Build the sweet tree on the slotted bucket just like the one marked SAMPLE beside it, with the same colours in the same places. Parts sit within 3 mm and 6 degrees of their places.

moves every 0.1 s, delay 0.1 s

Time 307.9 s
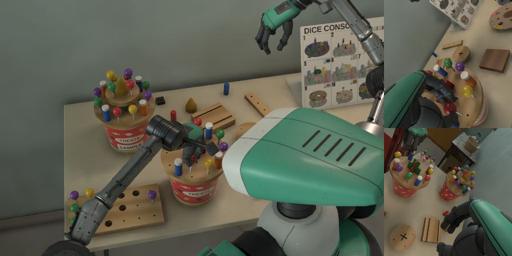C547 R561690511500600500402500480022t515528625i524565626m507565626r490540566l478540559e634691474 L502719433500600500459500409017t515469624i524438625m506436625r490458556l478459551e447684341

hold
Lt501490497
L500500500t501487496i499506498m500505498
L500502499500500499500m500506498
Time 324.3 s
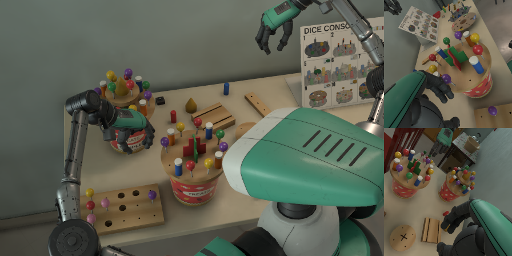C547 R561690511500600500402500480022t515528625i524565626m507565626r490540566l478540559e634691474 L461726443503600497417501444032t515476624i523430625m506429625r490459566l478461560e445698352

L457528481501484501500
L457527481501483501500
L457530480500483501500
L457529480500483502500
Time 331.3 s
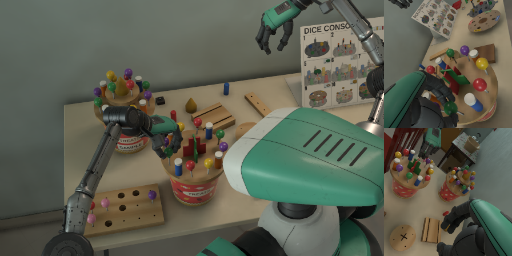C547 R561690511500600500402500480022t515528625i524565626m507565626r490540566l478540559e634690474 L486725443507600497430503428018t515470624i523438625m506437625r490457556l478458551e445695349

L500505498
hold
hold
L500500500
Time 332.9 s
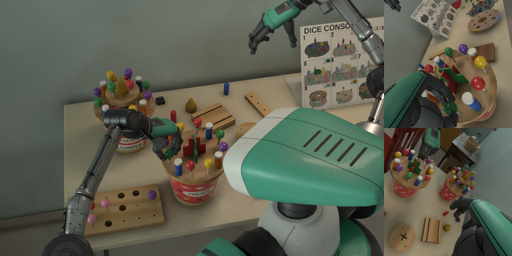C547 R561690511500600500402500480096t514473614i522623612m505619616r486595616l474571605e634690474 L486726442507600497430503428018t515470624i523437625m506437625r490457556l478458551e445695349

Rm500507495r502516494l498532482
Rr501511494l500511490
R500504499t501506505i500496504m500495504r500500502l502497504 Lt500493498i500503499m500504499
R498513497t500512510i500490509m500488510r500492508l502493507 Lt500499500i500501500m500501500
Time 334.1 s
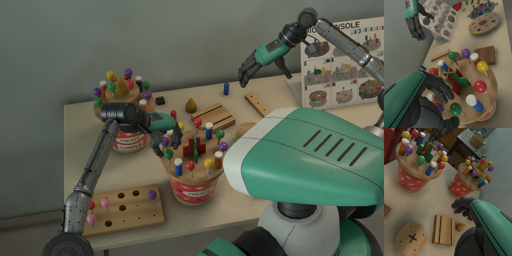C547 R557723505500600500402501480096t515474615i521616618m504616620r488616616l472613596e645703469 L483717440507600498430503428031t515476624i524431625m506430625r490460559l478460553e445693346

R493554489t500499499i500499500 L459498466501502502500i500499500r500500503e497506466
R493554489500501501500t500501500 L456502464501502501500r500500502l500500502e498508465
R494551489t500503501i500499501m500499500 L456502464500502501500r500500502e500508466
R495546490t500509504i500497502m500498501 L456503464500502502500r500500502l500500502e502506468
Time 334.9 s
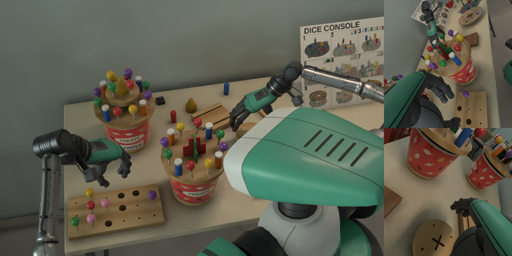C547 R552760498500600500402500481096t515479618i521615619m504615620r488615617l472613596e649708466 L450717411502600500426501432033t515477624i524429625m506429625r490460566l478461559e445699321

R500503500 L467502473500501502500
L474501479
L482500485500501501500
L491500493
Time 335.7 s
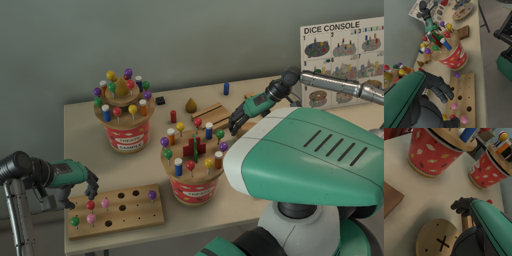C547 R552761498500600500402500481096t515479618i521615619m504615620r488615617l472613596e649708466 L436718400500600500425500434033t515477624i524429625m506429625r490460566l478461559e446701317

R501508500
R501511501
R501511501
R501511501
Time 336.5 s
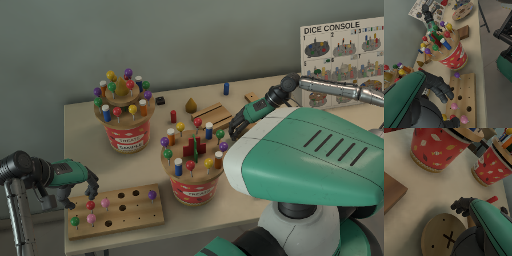C547 R553768498500600500402500481096t515479618i521615619m504615620r488615617l472613596e648709466 L436718400500600500425500434033t515477624i524429625m506429625r490460566l478461559e446701317

R501502500
hold
hold
hold
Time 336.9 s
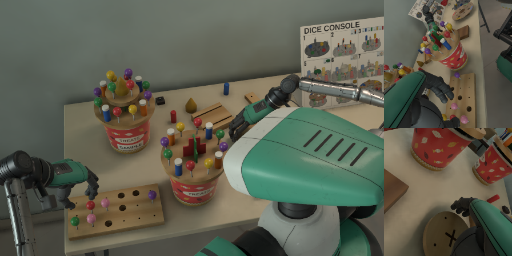C547 R553770498500600500402500481096t515479618i521615619m504615620r488615617l472613596e648709466 L436718400500600500425500434033t515477624i524429625m506429625r490460566l478461559e446701317

Rt502502502i502507497m500494502r499492503l495501499
Rt501509505i503507497m500492502
Rt499508504i503507497m500492502r499492502l495501499
Rt496507502i502507496m500493501r500492502l498502499
Rt495516504i501507496m499493501r500492502
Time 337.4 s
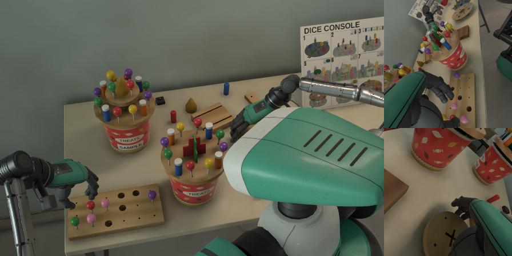C547 R553770498500600500402500481096t515486622i524623615m504607622r487606620l467611598e648709466 L436718400500600500425500434033t515477624i524429625m506429625r490460566l478461559e446701317

Rt496515504i501505496m499493501r500492502
Rt496515503i501504497m500494501r500492501l499502498
Rt494516503
Ri501505496r501493501l499502498
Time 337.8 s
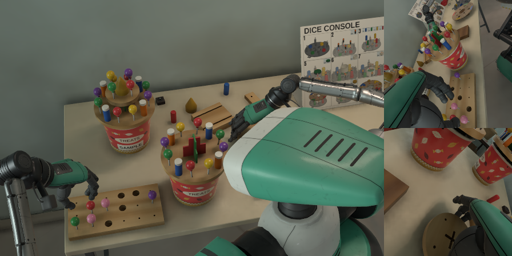C547 R553769498500600500402500481096t512491623i525630610m503605622r486602621l466614595e648709466 L436718400500600500425500434033t515477624i524429625m506429625r490460566l478461559e446701317

Rt494516503l499503497
Ri500503497l499504496
Rt497516503i500503497m500494501
hold
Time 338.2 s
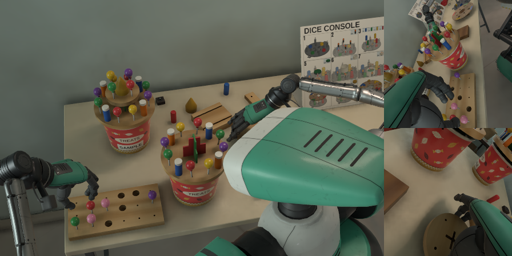C547 R553769498500600500402500481096t508490623i526634607m504605622r486603621l465618591e648709466 L436718400500600500425500434033t515477624i524429625m506429625r490460566l478461559e446701317

hold
R500491500
R500479500
R499465501
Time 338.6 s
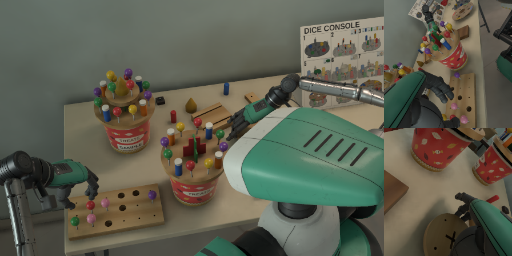C547 R553766498500600500402500481096t508491623i526636605m504605623r486603620l465619591e649709466 L436718400500600500425500434033t515477624i524429625m506429625r490460566l478461559e446701317

R499456500
R500449500
R500446500500500499500
R500444501
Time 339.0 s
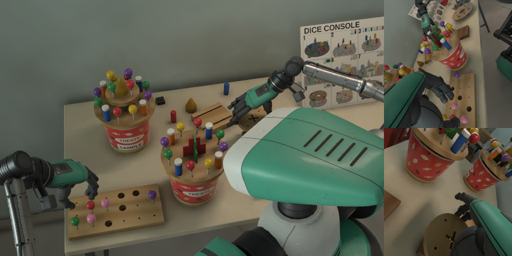C547 R553747498500600500402500481096t508491623i526636605m504605623r486603620l465619590e649707466 L436718400500600500425500434033t515477624i524429625m506429625r490460566l478461559e446701317

R499443500
R497445497
R492448492
R481459482e484484511 Le499500500
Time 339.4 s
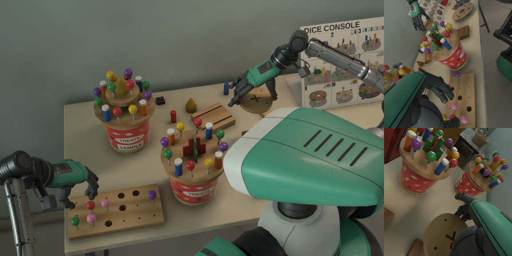C547 R552725497500600500402500481096t508491623i526636605m504605623r486603620l465619590e645704469 L436718400500600500425500434033t515477624i524429625m506429625r490460566l478461559e446701317

R471471471500500499500e482483510
R464483463e481482511 Le500497498
R462491461
R462494461
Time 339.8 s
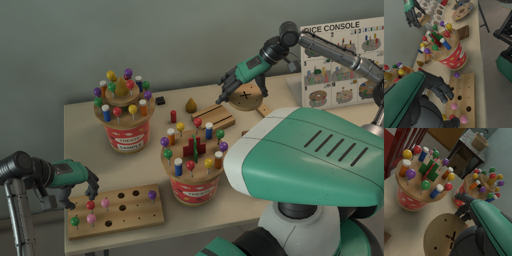C547 R538717484502600500402502481096t508491623i526636605m504605623r486603620l465619590e637697474 L436718400500600500425500434033t515477624i524429625m506429625r490460566l478461559e447700317

R462495460
R461495460500500500500
R461494460e467477509
R461494461
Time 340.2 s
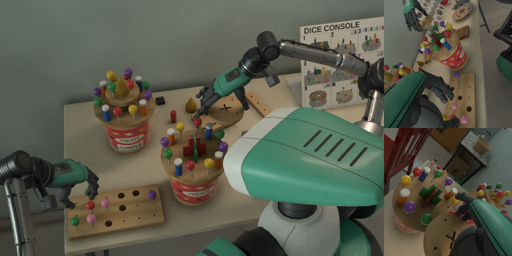C547 R523715467502600500402502481096t508491623i526636605m504605623r486603620l465619590e625690478 L436718400500600500425500434033t515477624i524429625m506429625r490460566l478461559e447700317

R462494462500500500500
R465495464
R470496468e467483501
R478501477e476487499
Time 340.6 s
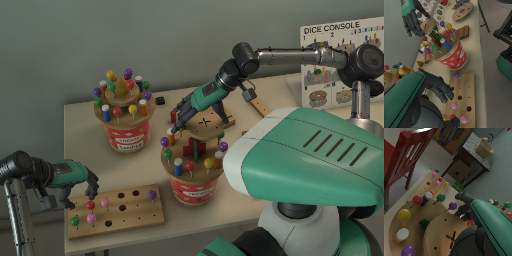C547 R509713453503600500402503481096t508491623i526636605m504605623r486603620l465619590e611682480 L436718400500600500425500434033t515477624i524429625m506429625r490460566l478461559e447700317

R486505486
R494504493
hold
hold
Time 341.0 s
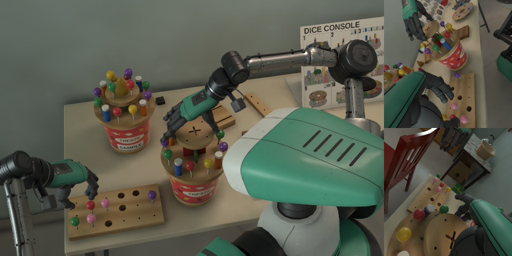C547 R505714449503600499402502481096t508491623i526636605m504605623r486603620l465619590e607680479 L436718400500600500425500434033t515477624i524429625m506429625r490460566l478461559e447700317

hold
R500500500499500500500
R499502499497501500500
R499503499496501500500
R500505499
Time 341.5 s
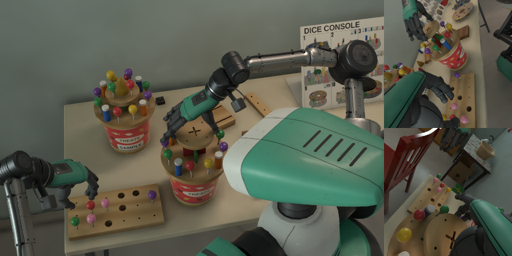C547 R505715449502600497402502481096t508491623i526636605m504605623r486603620l465619590e607681480 L436718400500600500425500434033t515477624i524429625m506429625r490460566l478461559e447700317

R500505499
R500505499
R500505500
R500505500
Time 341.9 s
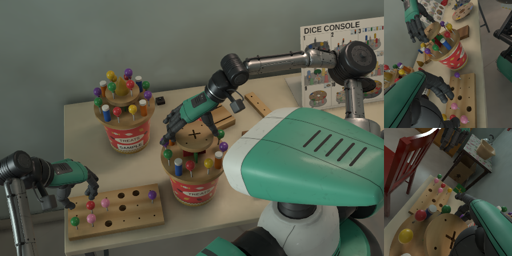C547 R505717448502600495402502481096t508491623i526636605m504605623r486603620l465619590e607681480 L436718400500600500425500434033t515477624i524429625m506429625r490460566l478461559e447700317

R500505500
R500505500
R501505500
R501505500
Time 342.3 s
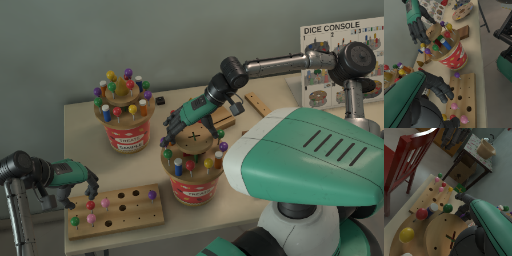C547 R505719448502600496402502481096t508491623i526636605m504605623r486603620l465619590e607683480 L436718400500600500425500434033t515477624i524429625m506429625r490460566l478461559e447700317

R500505499
R500505499
R500505499
R500505500
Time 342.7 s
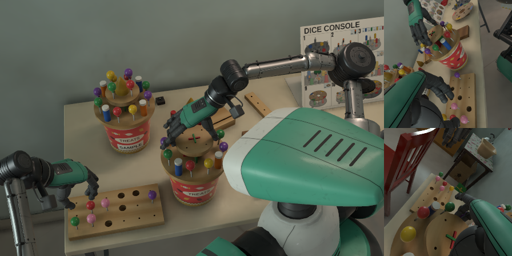C547 R505722448503600495402502481096t508491623i526636605m504605623r486603620l465619590e607683481 L436718400500600500425500434033t515477624i524429625m506429625r490460566l478461559e447700317

R500505500
R501505500
R501504500
hold
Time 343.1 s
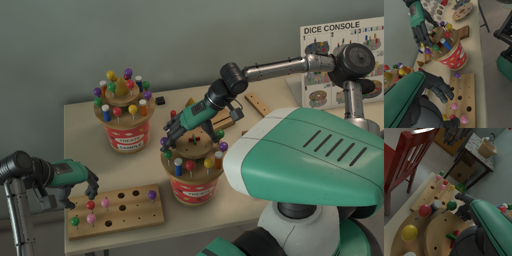C547 R505724448502600496402502481096t508491623i526636605m504605623r486603620l465619590e607684481 L436718400500600500425500434033t515477624i524429625m506429625r490460566l478461559e447700317

R500500500
hold
hold
Rt506491498i500504496m500506500r500505499
Rm500508499r500506498
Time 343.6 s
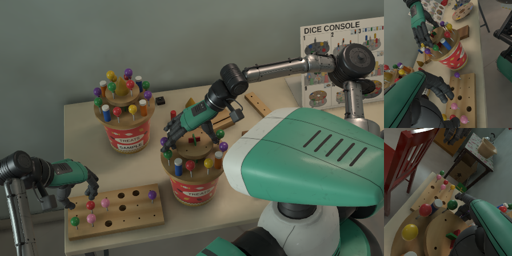C547 R505724448502600496402501481096t508491623i526636605m504605623r486603620l465619590e607684481 L436718400500600500425500434033t515477624i524429625m506429625r490460566l478461559e447700317

Rt507492498i500504496r499507498
Rt503496499i501504496m500502500r500503500
Rt500497499i501503496m500499501r500500501
Rt497496498m500497501
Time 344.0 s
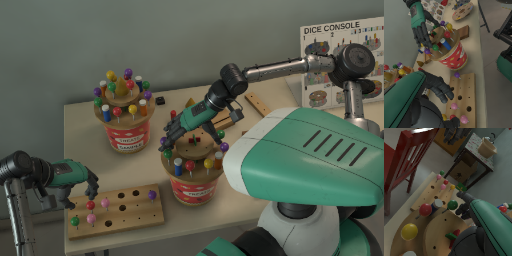C547 R505724448502600496402501481096t514483621i526642599m503613622r486610619l465619590e607684481 L436718400500600500425500434033t515477624i524429625m506429625r490460566l478461559e447700317

Rt495496498i500502498
Rt496498499i500501499
Rt499499500m500500501
Ri500500499m500500501r501500501
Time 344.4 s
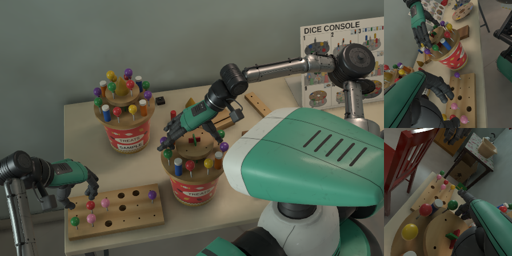C547 R505724448502600496402502481096t509480619i527644597m504610623r486609620l465619590e607684481 L436718400500600500425500434033t515477624i524429625m506429625r490460566l478461559e447700317

Ri500499500m500499501
Ri500500501m500500501
hold
R500494500
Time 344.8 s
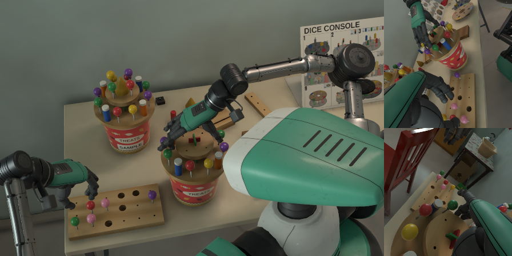C547 R505724448502600496402502481096t510479619i527644596m504610624r487609621l465619590e607684481 L436718400500600500425500434033t515477624i524429625m506429625r490460566l478461559e447700317

R500484500i500502497e499492497
R500470500500501500500i500502497r500501500e499487495
R500458500500502500500e497484494
R500462510500503500500i500502497
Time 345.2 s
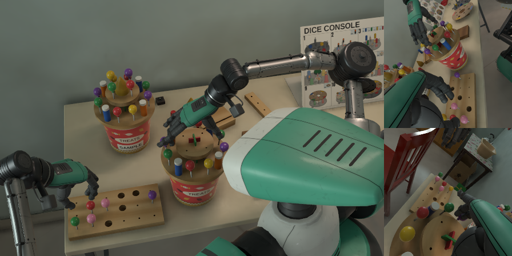C547 R505716448502600495402502482096t510479619i527643597m504610625r487610621l465619590e607680480 L436718400500600500425500434033t515477624i524429625m506429625r490460566l478461559e447700317

R499481528501504500500i500502497
R499505543501504500500
R499521550501504500500
R499528550500504500500i500502497e506516505
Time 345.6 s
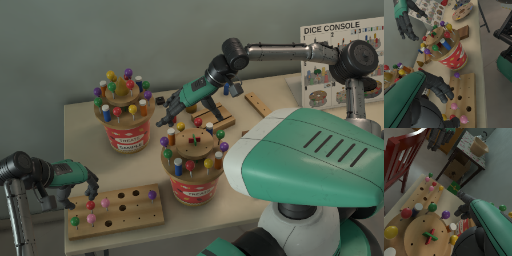C547 R504711460502600496401501487096t510479619i526643598m504610625r487610621l465619590e608683480 L436718400500600500425500434033t515477624i524429625m506429625r490460566l478461559e447700317

R499530548501504501500e505514504
R498530547501503501500e503514504
R499531548501503500500i501502497e501514504
R499531549501504500500
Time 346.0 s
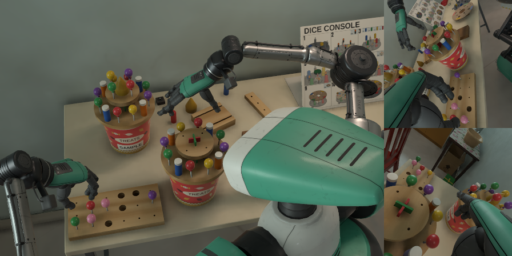C547 R503723480501600497400501492096t510479619i526642599m504610625r487610621l465619590e609689482 L436718400500600500425500434033t515477624i524429625m506429625r490460566l478461559e447700317

R499530549502504501500
R499530548502503501500i500502497
R499530548501503501500
R498530548501504500500
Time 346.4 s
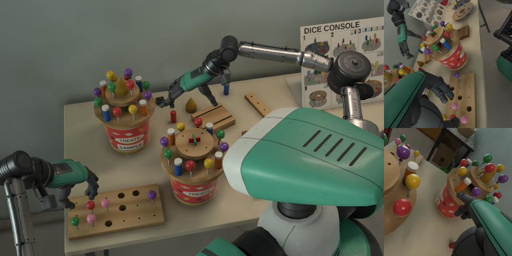C547 R503735500501600498400501497096t510479619i527641600m504610625r487610621l465619590e607695484 L436718400500600500425500434033t515477624i524429625m506429625r490460566l478461559e447700317

R498530549501504500500i500502497e485511503
R498530548502504501500e483511503
R498530548502504501500e481513502
R498528544i500502497
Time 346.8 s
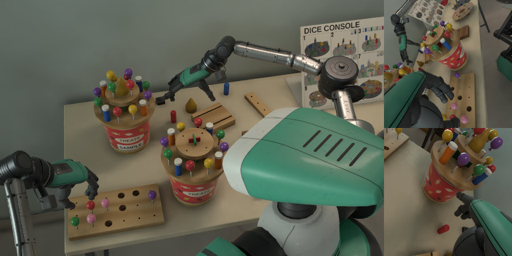C547 R502748519501600499400501502096t510479619i526641601m504610625r487610621l465619590e600700485 L436718400500600500425500434033t515477624i524429625m506429625r490460566l478461559e447700317

R498524539501503500500
R498520533
R498516528501502501500i500502497
R499511520
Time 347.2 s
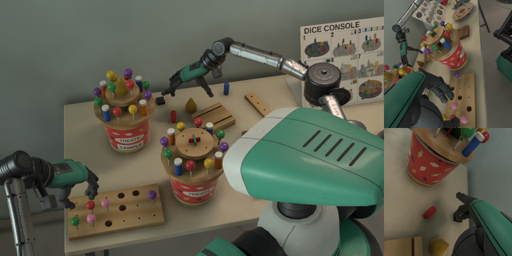C547 R501757535501600499400501506096t510479619i526640601m504610625r487610621l465619590e590706485 L436718400500600500425500434033t515477624i524429625m506429625r490460566l478461559e447700317

R500505510501501501500
Ri501502497
hold
hold
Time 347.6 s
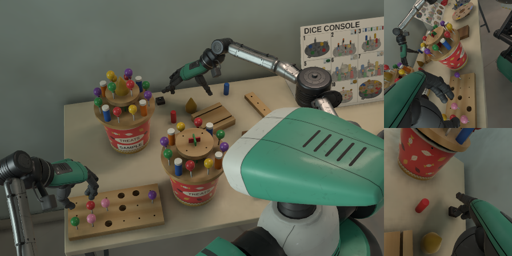C547 R501760539500600499400500507096t510479619i526639602m504610625r487610621l465619590e588707485 L436718400500600500425500434033t515477624i524429625m506429625r490460566l478461559e447700317

Ri500502497
Rt501501501i500498502m501499500r500498500
Rt502503502i499489510r500479502l501492506
Rt504506503i498478516m502497501r501448489l507460515
Rt504507503i498476515r503436460l513429497
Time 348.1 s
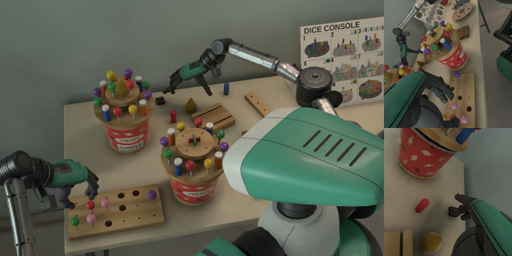C547 R501760539500600500400500507096t512481620i526631610m504609625r487595622l465613595e588707485 L436718400500600500425500434033t515477624i524429625m506429625r490460566l478461559e447700317

Rm502498500r503458449l512434467
Ri500491504m501499500r502484463l506464457
Ri500494503l502491475
Rr500500497
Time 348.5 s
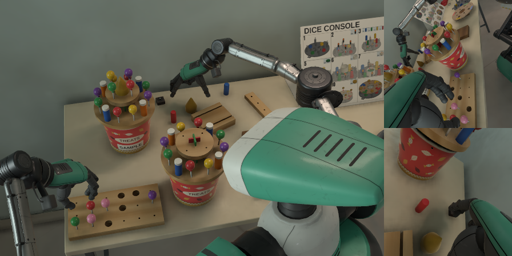C547 R501760539500600500400500507096t515488623i524609623m506607625r490540572l478539566e588707485 L436718400500600500425500434033t515477624i524429625m506429625r490460566l478461559e447700317

Rr500500498l501500498
Rr500500498
R500500500t500502501i500498501m500498500r500500496l500501496
R500507500t500507501i500493501m500492500
R500517499t500511501i500488501m500488500
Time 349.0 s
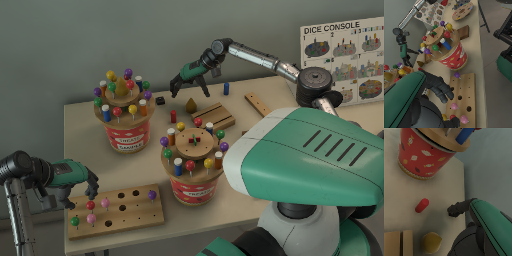C547 R501760539500600500400500507096t515489623i524605625m506605625r490540567l479539560e588707485 L436718400500600500425500434033t515477624i524429625m506429625r490460566l478461559e447700317

R501526499t500513501i500490500m500488500
R501528500501500499500t500513500i500494499m500488500
R501526501t500511500i500493499m500488500
R500522500t500505500i500491500m500495500e497507499
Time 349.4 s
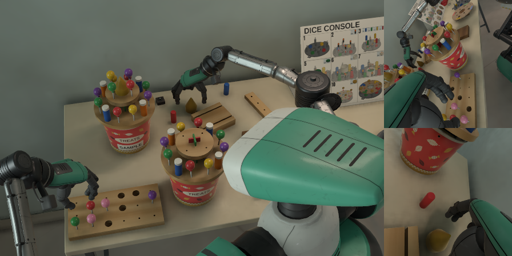C547 R501770539501600500400501507071t515505624i524592626m506589625r490540566l479539559e587712484 L436718400500600500425500434033t515477624i524429625m506429625r490460566l478461559e447700317

R501514499t500504500i500496500m500496500e498503500
R500505500t500501500m500499500
R500500500t500506500i500499500m500497500r500500499
Rt499500500i500501500m500499500r500501500
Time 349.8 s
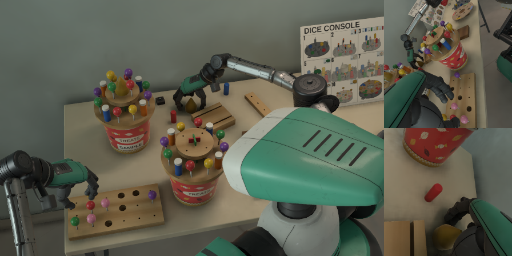C547 R501775539501600501400501507061t515510624i524586626m506584625r490540566l479539559e586713484 L436718400500600500425500434033t515477624i524429625m506429625r490460566l478461559e447700317

Rt500506500i500497500m500496500r500500499
Rt500503500i500496500m500496500r500500501
Rt500508500i500491500m500491500
Rt500511500i500488500m500488500
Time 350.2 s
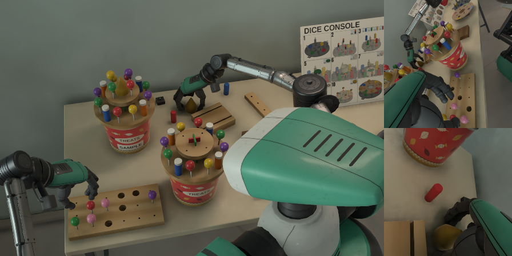C547 R501775539501600500400501507051t515515624i524582626m506580625r490540566l479539559e586713484 L436718400500600500425500434033t515477624i524429625m506429625r490460566l478461559e447700317

Rt500510500i500488500m500489500
Rt500499500i500494500m500498500
Rt500502499m500497499
Rt501515497i499494499m500493498r500500498l500500499
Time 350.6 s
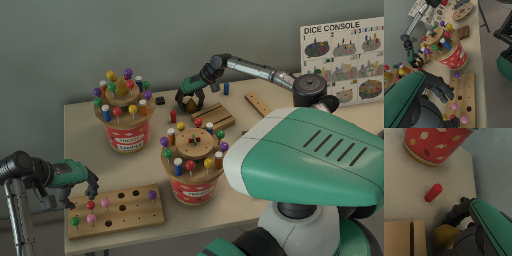C547 R501775539501600501400501507038t515519625i524572626m506572626r490540566l479539559e586713484 L436718400500600500425500434033t515477624i524429625m506429625r490460566l478461559e447700317

Rt502526493i499490497m500488496r500500497l500500497
R500495499t503530491i498487496m499486495r500500497l501500497
R500486498499500501500i498487496r500500497
R500475493497500502500t502527492i498486497m500485495r500500497l501501498
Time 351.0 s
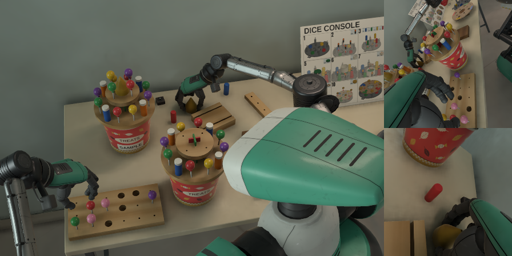C547 R501774538501600500400501507034t516522624i524571625m506572626r490540563l479539557e587712484 L436718400500600500425500434033t515477624i524429625m506429625r490460566l478461559e447700317

R499467482492500504500t501520495i499489498m500488496r500500497l500500498
R498463471487500507500r500500497l500500498
R496460465483500509500t501522494r500500497l500500498
R496459462482500509500t501525493i498488497m500486495l500501498e521491501
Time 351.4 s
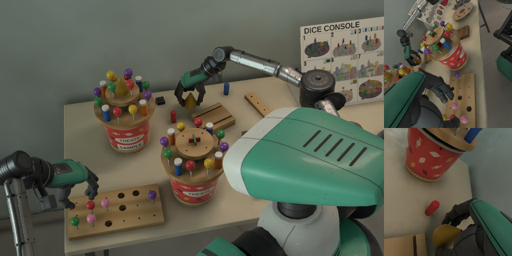C547 R500761530493599488400494507035t516522624i524571626m506571626r490540560l479540554e594709485 L436718400500600500425500434033t515477624i524429625m506429625r490460566l478461559e447700317

R496458461482500509500t501527492i498486496m500485495r500501498l500501498e519491501
R497459461482500509500t502528491i498485496m500484494e519494500
R497458462481500509500r500501499l500501499e517497499
R496459462481500509500r499501499l500501499e515499499
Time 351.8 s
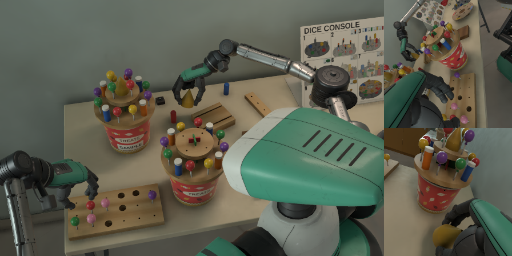C547 R499744514482592465402484510034t515522624i524571625m506571625r490541557l478541552e602706485 L436718400500600500425500434033t515477624i524429625m506429625r490460566l478461559e447700317

R496460462481500509500e515500499
R496462462482500509500e515500499
R497464465484500508500t502528491r500502499
R497469470486500507500
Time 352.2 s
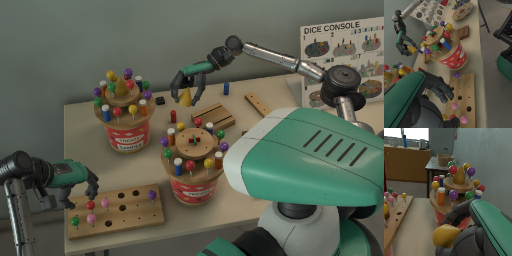C547 R497730500472580446404476514034t515522624i524571625m506571625r490541557l478542551e607706485 L436718400500600500425500434033t515477624i524429625m506429625r490460566l478461559e447700317

R498475477489500506500t501527492i499487496m500485495
R498484484492500504500e504508499
R499491492t501521495i499490498m500488496
Rt501520495
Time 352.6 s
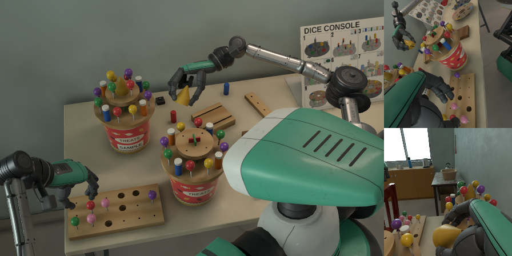C547 R496719489466567434406471519034t515522624i524570625m506571625r490543556l478542551e610707484 L436718400500600500425500434033t515477624i524429625m506429625r490460566l478461559e447700317

hold
R500500500m500489496
hold
R501493498503503498500
